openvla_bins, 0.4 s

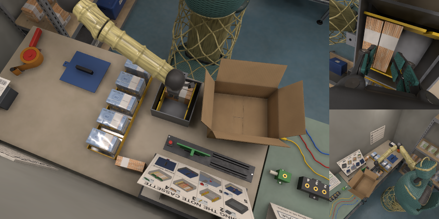R 56 -96 1191, 7 10 99, -32 95 -7, 49. Base. Camera 1207, -2 -34 -94

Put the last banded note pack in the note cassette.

128 126 121 128 128 128 111 128 128 128
